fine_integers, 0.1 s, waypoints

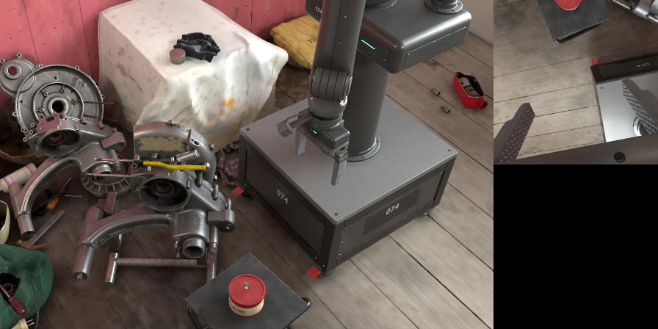R 404 277 648, 0 0 -100, 4 -100 0, 107. Camera 1117 965 1606, -43 -57 -70, -81 58 3
40395,27748,64758,31397,637,-28,10655

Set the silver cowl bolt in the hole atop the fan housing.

41284,27611,63328,31371,1681,2,7000
